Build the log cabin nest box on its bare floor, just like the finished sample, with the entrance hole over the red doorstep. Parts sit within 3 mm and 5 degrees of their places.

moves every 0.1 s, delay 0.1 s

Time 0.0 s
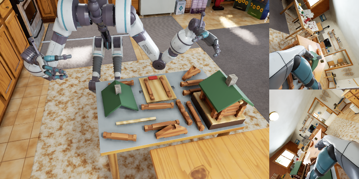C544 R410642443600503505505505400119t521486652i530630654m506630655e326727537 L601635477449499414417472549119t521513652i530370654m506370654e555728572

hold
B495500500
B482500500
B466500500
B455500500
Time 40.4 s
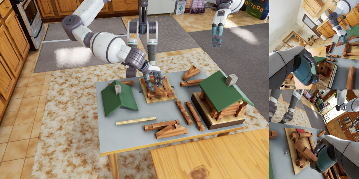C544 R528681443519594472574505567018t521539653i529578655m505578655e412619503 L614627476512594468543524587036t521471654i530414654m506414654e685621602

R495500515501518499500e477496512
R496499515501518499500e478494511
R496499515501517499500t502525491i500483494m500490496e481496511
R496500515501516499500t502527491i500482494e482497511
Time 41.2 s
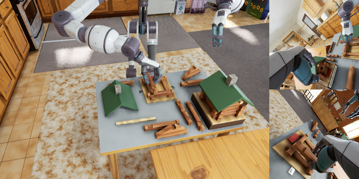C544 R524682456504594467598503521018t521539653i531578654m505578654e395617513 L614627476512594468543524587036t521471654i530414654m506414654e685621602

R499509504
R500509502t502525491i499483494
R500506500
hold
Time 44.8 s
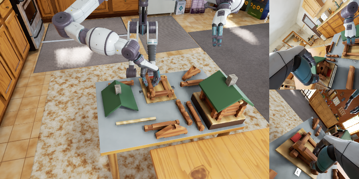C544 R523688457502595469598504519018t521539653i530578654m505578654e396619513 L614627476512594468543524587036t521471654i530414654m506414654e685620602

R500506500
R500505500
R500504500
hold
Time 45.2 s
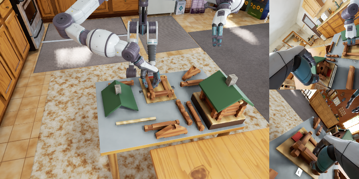C544 R523691457502595469598505519018t521539653i530578654m505578654e397621513 L614627476512594468543524587036t521471654i530414654m506414654e685620602

R500501500
hold
hold
R500501500t501513496i500491497m501495498 L499505500500498500500t500498500
R500502500t501500500i500499500m500499500 L498512499501497501500t501493499i500503500m500502500
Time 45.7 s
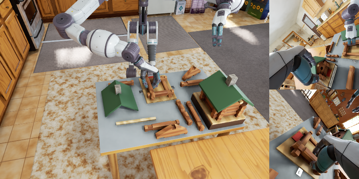C544 R523692457502595469598504519018t521539653i530578654m505578654e397621513 L614628476512594468543524587036t521471654i530414654m506414654e685620602

Rt500499500i500501500m500501500 L497521499502494501500t500498500i500501500m500501500
R500501500 L496529499502491502500t500496499i500502500m500501500
R500499500t500500499i500501500m500501500 L494538499502489502500t500501500m500501500
R500497500i500501500m500501500 L493544499503487502500t500501500
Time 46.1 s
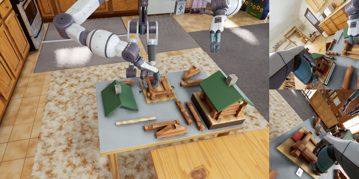C544 R523692457502595469598505519022t521537653i530579655m505579655e397621513 L613638476513595472532523592030t521466653i530416654m506415654e685622602

R500495500t500496500i500505500m500505500 L493547498503486503500
R500491500t500492501i500508500m500507500 L493548498503486503500
R499482500i500506500e496489498 L493548499503487503500
R496473500500501499500t500496500i500502500e493485499 L493547499503487503500
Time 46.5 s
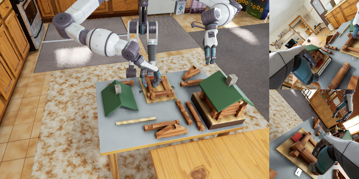C544 R523689457502595469598504519033t521532653i530585655m505585655e396620513 L610659475515597480511519598030t521467653i530417654m506416654e682629598

R486469503500502498500e483484507 L494546499503487503500
R475467505500503497500 L494543499502487502500
R468470506500504496500 L494538500502489501500
R467474506500504496500 L495532500502491501500
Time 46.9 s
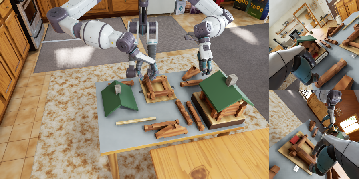C544 R515675458504595468599501515036t521529653i530586655m505586655e389614516 L608679475513598486491515598030t521467653i530417654m506416654e672647597

R471479505500503496500 L497526499502494501500
R475483504500503497500 L499522499501496500500
R480487504500503498500 L500515500
R484489503500502498500e486491514 L500510500500499500500
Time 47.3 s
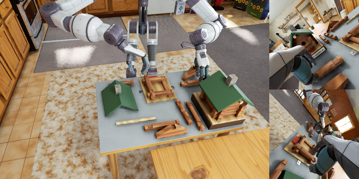C544 R503666461507594467599496510036t521529653i530586655m505586655e377610527 L607690475513599489483513598030t521467653i530417654m506416654e665657598

R489492502500501498500 L500505500
R493496501
R497499500
hold
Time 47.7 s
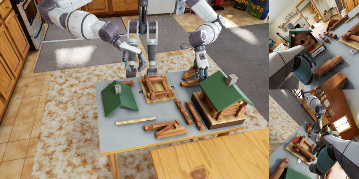C544 R499663462509594467599494509036t521529653i530586655m505586655e373607532 L607692475513599489482513598030t521467653i530417654m506416654e664658599

hold
R500500500
L500500500
L499504500
L499508500
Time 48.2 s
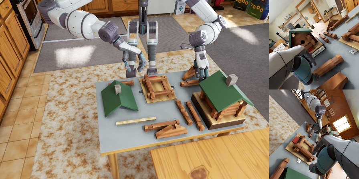C544 R499663462509594467599494509036t521529653i530586655m505586655e373607532 L607692475513599489482513598030t521467653i530417654m506416654e664658599

L500512500
L500512500
L500510500
L500506500
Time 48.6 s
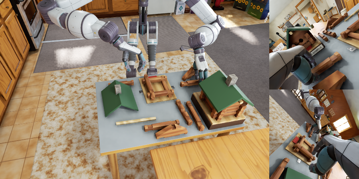C544 R499663462509594467599494509036t521529653i530586655m505586655e373607532 L607696475514599489482513598030t521467653i530417654m506416654e663660600

hold
hold
hold
L500501500t500497500i500503500m500503500
Lt500496500i500504500m500505500
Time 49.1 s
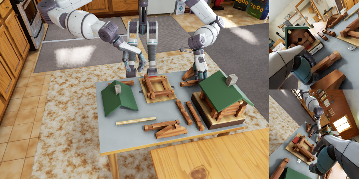C544 R499663462509594467599494509036t521529653i530586655m505586655e373607532 L607698475513599489482513598030t521467653i530417654m506416654e662660600

Lt500496500i500505500
L500498500t500496500i500505500m500505500
L500493500t500496500i500505500m500505500
L499487499500501500500t500494498i500503499m500502499
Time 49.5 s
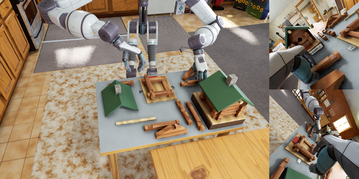C544 R499663462509594467599494509036t521529653i530586655m505586655e373607532 L607697475513599489482513598022t521464653i529422655m506421655e662660600

L497477499500503500500t502480494i500511496m500505498
L493469498500506500500t504467487i500519492m500508495e512485486
L487470496501511500500t504466486i500522491m501510495
L482476494501515500500t504466486m501511495
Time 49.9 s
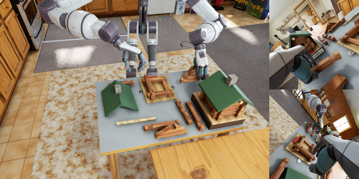C544 R499663462509594467599494509036t521529653i530586655m505586655e373607532 L603685474513599488492513599018t522461652i530423654m506422653e667655595

L480483493501517500500t504465486i499523491m501512496
L479490493501518500500
L479495493500518501500
L478498493500518501500t504466487i499522492
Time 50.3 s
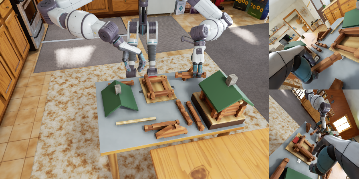C544 R499663461509594467599494509036t521529653i530586655m505586655e372607532 L595680472511599487515511598017t522461653i530423654m506423654e670650589

L478500493500518501500t503468487i500521492m500511496
L479500492501518501500t503469488m500510496
L479500492501518501500t503470489i500520493
L478500492500518501500t503471489i499519493m500510496
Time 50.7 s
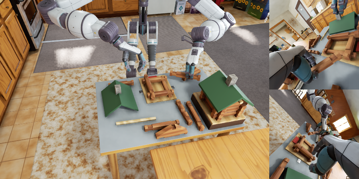C544 R499663462509594467599494509036t521529653i530586655m505586655e373607532 L586680469508599486540510591018t522461653i531423654m506422654e671647583

L478500493500518500500t503472489
L479500493501518500500t503473490i499518493m500509496
L479500492501518501500
L478500492501518501500
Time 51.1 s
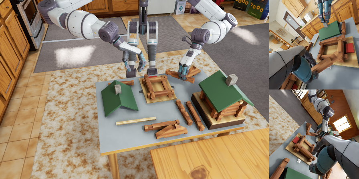C544 R499663462509594467599494509036t521529653i530586655m505586655e373607532 L577680466504599485563509577018t522461653i530423654m506423654e670646575

L478501493501518501500
L479501492500518501500t503471489i499519493
L479500492500518500500
L479500493501518500500
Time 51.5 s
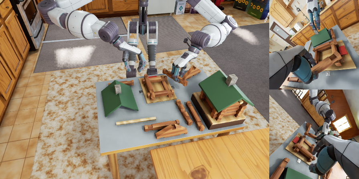C544 R499663462509594467599494509036t521529653i530586655m505586655e373607532 L567681462500599485582508557018t522461653i530423654m506423654e666647565

L479500493501517500500
L480500493501517500500
L483500493501515500500
L485502495501513500500
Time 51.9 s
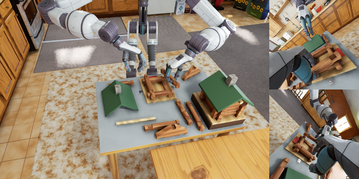C544 R499663461509594467599494509036t521529653i530586655m505586655e373607532 L558681460497599487594507534018t522461653i529423654m505423654e660649554

L487505496501510500500
L490507496500508500500
L495509498
L499509500500501500500
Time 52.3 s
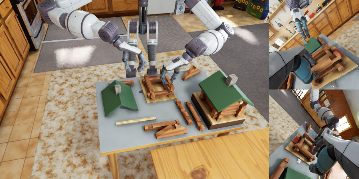C544 R499663461509594467599494509036t521529653i530586655m505586655e372607532 L553684458496599488598507520018t522461653i529423654m505423654e654651548

hold
L500501500
hold
hold
hold
